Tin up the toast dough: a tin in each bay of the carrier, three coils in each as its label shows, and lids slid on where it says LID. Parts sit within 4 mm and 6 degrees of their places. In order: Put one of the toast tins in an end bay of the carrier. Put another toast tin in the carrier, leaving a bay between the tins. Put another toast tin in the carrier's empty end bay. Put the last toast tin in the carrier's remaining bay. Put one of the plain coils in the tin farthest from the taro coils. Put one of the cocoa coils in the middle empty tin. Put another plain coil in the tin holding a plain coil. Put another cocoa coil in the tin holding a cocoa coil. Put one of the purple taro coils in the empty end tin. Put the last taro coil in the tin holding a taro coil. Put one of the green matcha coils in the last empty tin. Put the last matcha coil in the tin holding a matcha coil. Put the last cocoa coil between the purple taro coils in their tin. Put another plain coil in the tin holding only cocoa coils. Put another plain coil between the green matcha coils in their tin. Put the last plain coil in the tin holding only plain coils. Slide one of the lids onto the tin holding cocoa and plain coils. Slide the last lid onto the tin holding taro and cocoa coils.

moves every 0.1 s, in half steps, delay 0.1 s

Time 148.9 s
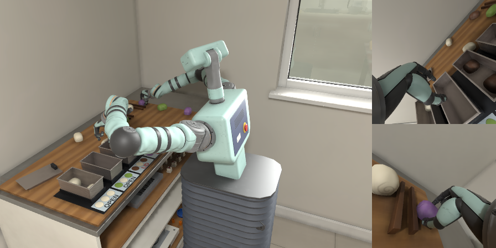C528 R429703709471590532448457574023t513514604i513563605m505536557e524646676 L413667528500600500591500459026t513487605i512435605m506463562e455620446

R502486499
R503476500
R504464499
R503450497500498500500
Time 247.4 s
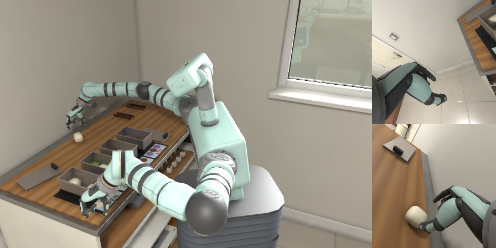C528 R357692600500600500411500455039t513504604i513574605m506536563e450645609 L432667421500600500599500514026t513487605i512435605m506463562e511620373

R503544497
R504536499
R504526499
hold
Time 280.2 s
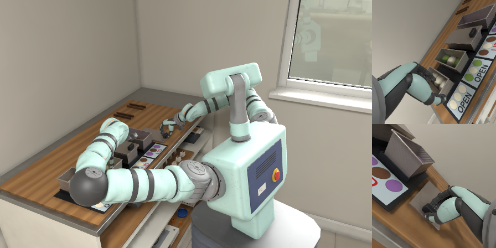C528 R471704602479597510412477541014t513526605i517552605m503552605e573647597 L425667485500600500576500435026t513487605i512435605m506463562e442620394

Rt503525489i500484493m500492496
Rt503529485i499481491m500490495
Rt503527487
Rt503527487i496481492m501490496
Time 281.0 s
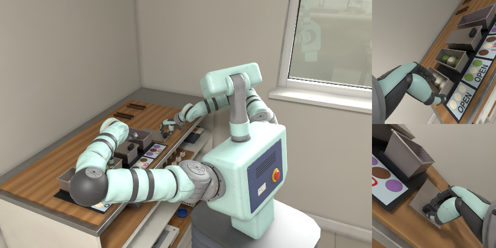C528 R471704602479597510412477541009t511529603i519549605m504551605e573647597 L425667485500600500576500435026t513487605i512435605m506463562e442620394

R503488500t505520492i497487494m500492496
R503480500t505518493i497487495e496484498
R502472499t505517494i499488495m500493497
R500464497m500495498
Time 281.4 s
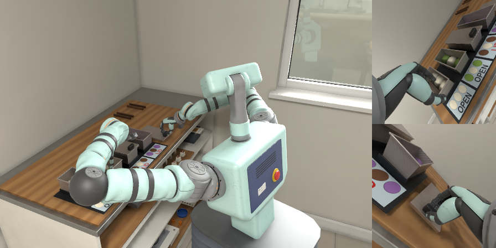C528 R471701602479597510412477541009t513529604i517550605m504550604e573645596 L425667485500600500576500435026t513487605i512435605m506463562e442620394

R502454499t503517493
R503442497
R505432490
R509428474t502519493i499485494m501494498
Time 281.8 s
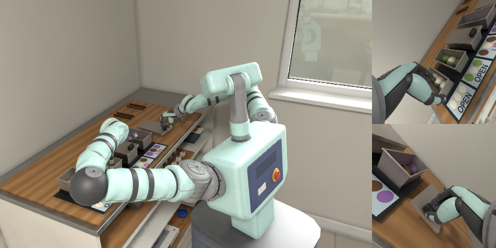C528 R471691602479597510412477541009t514529604i518551605m503550604e574639596 L425667485500600500576500435026t513487605i512435605m506463562e442620394

R519432452502500499500t502519492m501494497
R526446430500500497500i499484493
R530464413
R532480406499498498500
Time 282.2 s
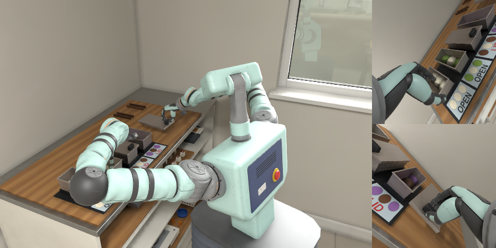C528 R476678590480597510412478541009t514529604i518550605m504550604e577632595 L425667485500600500576500435026t513487605i512435605m506463562e442620394

R532492409e493486498
R532500414e490486495
R529504424t503520491
R523504435499498498500
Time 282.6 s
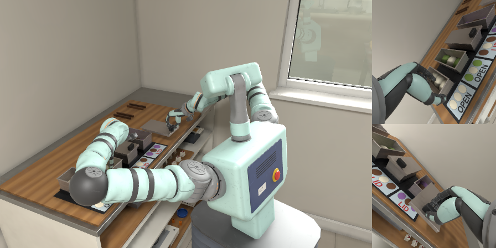C528 R482677570480598510411478541009t514529604i518550605m504550604e576629594 L425667485500600500576500435026t513487605i512435605m506463562e442620394

R518506447
R516510460
R512512474t503521492i498484493m500493497
R507508486i498483493
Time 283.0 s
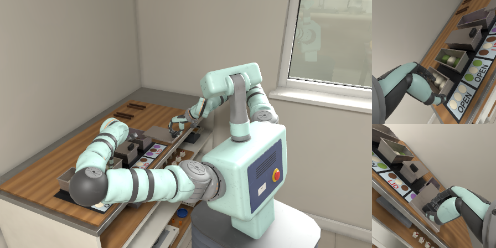C528 R486679560481598509411479540009t514529603i518550605m504550604e573628594 L425667485500600500576500435026t513487605i512435605m506463562e442620394

R503502495
Ri500484493m500494497
Rt502519492m500495498
Rt502518493i501486494m500496498
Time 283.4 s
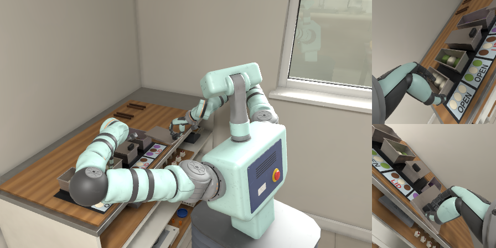C528 R486681559481598509411479540009t514529604i516551605m504549604e571629594 L425667485500600500576500435026t513487605i512435605m506463562e442620394

R502498499500498500500t502516493
R502498499499492498500t502516494i500487495
R502500499499490498500
R503500500498490501500t502518493i499486494
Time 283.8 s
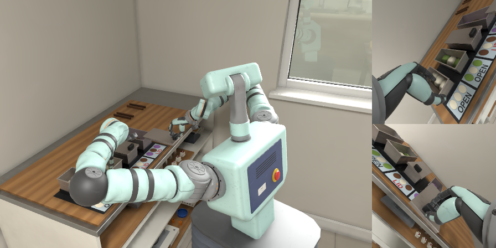C528 R486681559482598508409480537009t514528604i518550605m504550604e572629594 L425667485500600500576500435026t513487605i512435605m506463562e442620394

R503500500498488501500t502519493i499485494m500495498
R502500499499488498500
R500502500499488498500t502519492i498485493
R502504499499488498500
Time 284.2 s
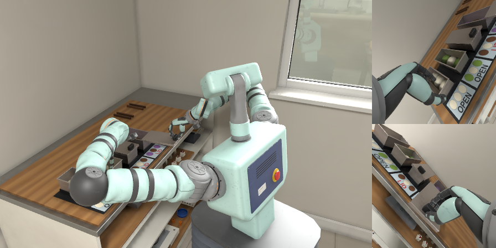C528 R486682559482598505406481529009t513529604i519550605m504550605e575630595 L425667485500600500576500435026t513487605i512435605m506463562e442620394

R503510500500492500500
R502518499500496500500
R502518499t504520492m500494497
Ri500484493
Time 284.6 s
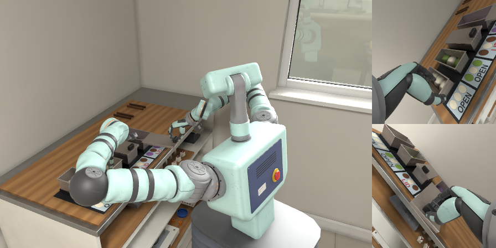C528 R486685559482598504405482524009t513529604i517550605m503550605e576632595 L425667485500600500576500435026t513487605i512435605m506463562e442620394

Rt504521491m501493497
Rm501494497
hold
hold
R500498500500502500500
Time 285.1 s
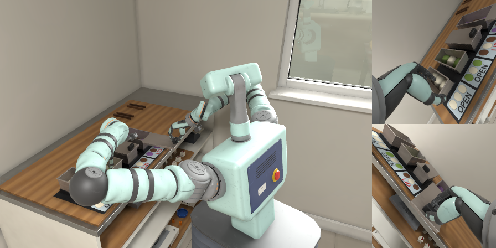C528 R486686559482598504405482524009t513529604i517550605m504550604e576633595 L425667485500600500576500435026t513487605i512435605m506463562e442620394

R498498501500504500500
R498496501500504500500
R500496500500504500500
R500496500501504502500
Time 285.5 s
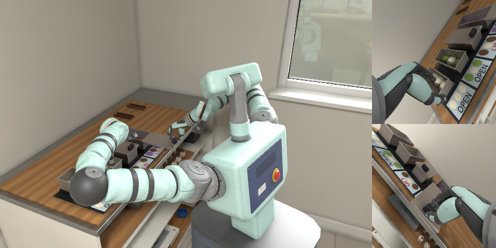C528 R485686559483598504405482526009t513529604i517550605m504550604e575633595 L425667485500600500576500435026t513487605i512435605m506463562e442620394

R499496498501504502500
R499496498500504500500
R500496500500504500500
R500496500500504500500
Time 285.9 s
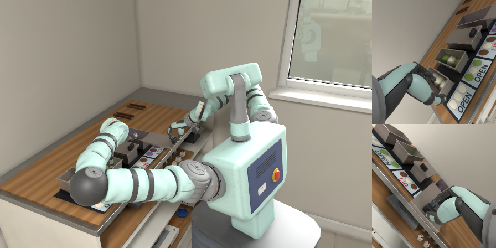C528 R485686559483598505406482529009t513529604i517550605m504550604e573633595 L425667485500600500576500435026t513487605i512435605m506463562e442620394

R500498500
hold
hold
hold
R494496502500502500500
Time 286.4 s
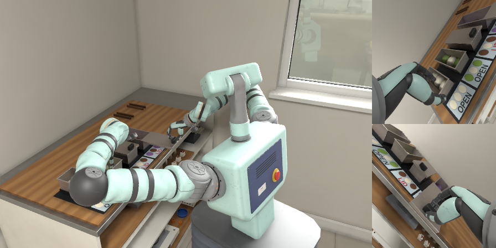C528 R484686560483598505407482531009t513529604i517550605m504550604e573633595 L425667485500600500576500435026t513487605i512435605m506463562e442620394

R488494505t502521491
R485494507
R485496507
R493496504500500500500
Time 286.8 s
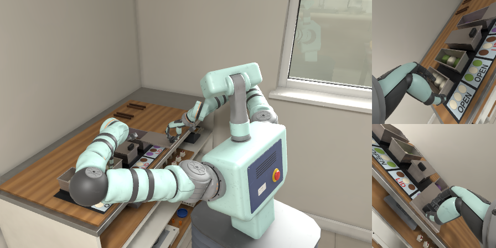C528 R482686561483598505407482532009t513529604i517550605m504550604e571633595 L425667485500600500576500435026t513487605i512435605m506463562e442620394

R500496500
hold
hold
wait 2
R487498506
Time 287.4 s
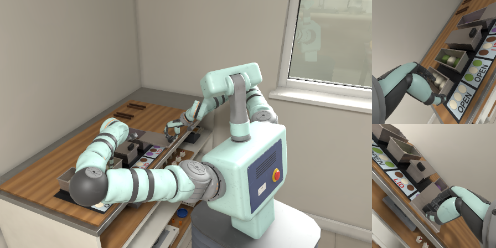C528 R481686561483598505407483532009t513529604i517550605m504550604e570633595 L425667485500600500576500435026t513487605i512435605m506463562e442620394

R472498514e479498497
R463496516
R456496520
R449498523501500504500
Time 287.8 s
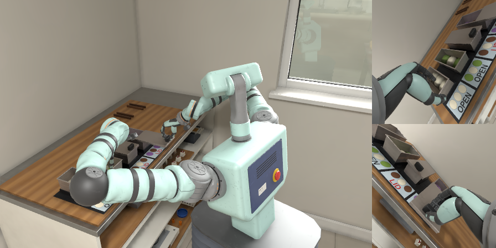C528 R476686564483599505407483532009t513528604i517549604m504549604e567633594 L425667485500600500576500435026t513487605i512435605m506463562e442620394

R443496526502500506500
R440496528
R440498528
R446498526503500503500
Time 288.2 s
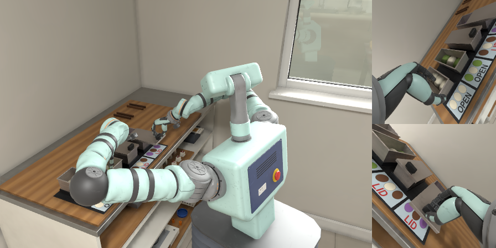C528 R464686569482598505407481532009t513528604i517549604m504549604e559635593 L425667485500600500576500435026t513487605i512435605m506463562e442620395

R455498521
R463498516501500504500t503522491m500496499
R472496514
R476498513
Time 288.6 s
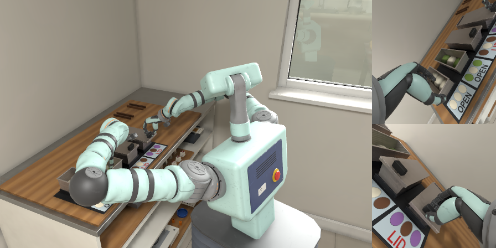C528 R453686573481598506407480531009t513528604i517549604m504549604e552638592 L425667485500600500576500435026t513487605i512435605m506463562e442620395

R478498511
R487498506
Rt503521492i500486494m500496498
hold
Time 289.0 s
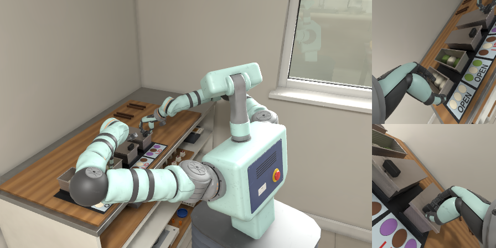C528 R449686575480598506407480531009t513528604i517549604m504549604e549638591 L425667485500600500576500435026t513487605i512435605m506463562e442620394

hold
Rt501510497i500493497m500498499
R500496500t499500500i499500500m500500501
Rt500499500i499501500m500501500
R500492500t500499500i499502500m500502500
R500478500t500499500i500502500m500503500
R503460500t500499499i500503500m500504500
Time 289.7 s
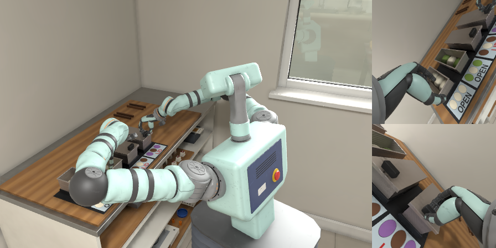C528 R449685576480598506407479531014t513524604i517551604m504550604e549638591 L425667485500600500576500435026t513487605i512435605m506463562e442620394

R504436499t500496499i500506500m500507500e503462495
R508418501t500496500i501506501
R527410503m500505501
R552414508t500499501
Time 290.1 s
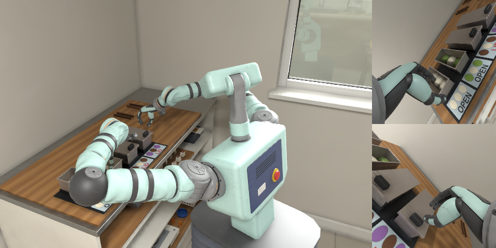C528 R450671576480598506407479531024t513520604i517557605m504557605e551631590 L425667485500600500576500435026t513487605i512435605m506463562e442620394

R577434512i500501500
R594454516i500501500
R598472518
R594484519
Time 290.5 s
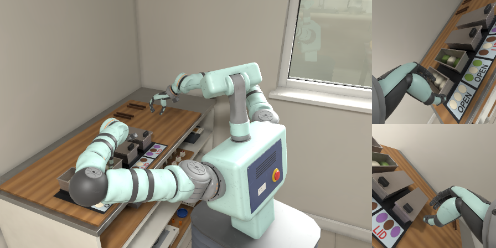C528 R467658579479598506408478531026t513520605i518558605m504559605e566623592 L425667485500600500576500435026t513487605i512435605m506463562e442620394

R577492515
R556496510
R530498503
hold
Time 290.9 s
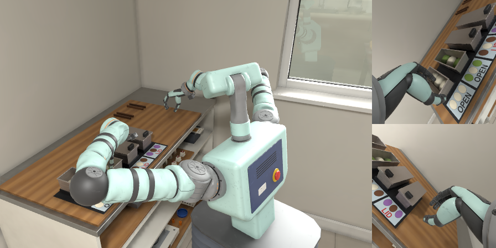C528 R481657582479598506408479531026t513520605i518559605m504559605e583623592 L425667485500600500576500435026t513487605i512435605m506463562e442620394

hold
hold
hold
hold
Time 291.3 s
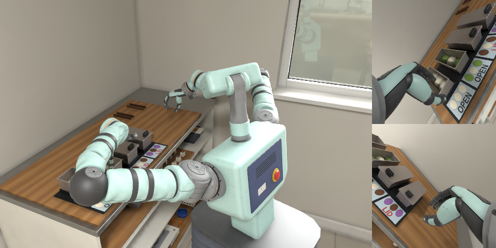C528 R482657582480598506407479531026t513520605i518559605m504559605e584623592 L425667485500600500576500435026t513487605i512435605m506463562e442620395

hold
hold
hold
hold
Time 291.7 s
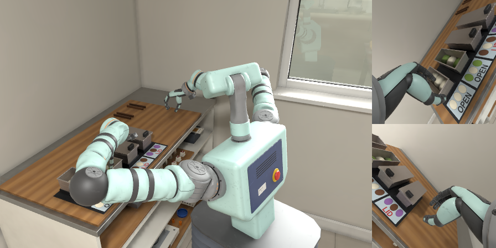C528 R482657582480598506407479531026t513520605i518559605m504559605e584622592 L425667485500600500576500435026t513487605i512435605m506463562e442620394

hold
hold
hold
hold
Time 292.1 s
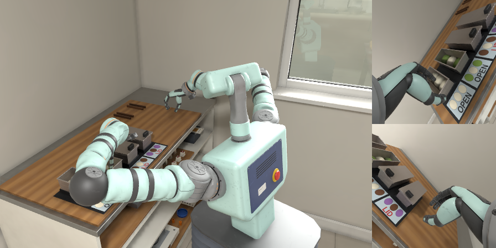C528 R482657582480598506407479531026t513520605i518559605m504559605e584622592 L425667485500600500576500435026t513487605i512435605m506463562e442620394

done
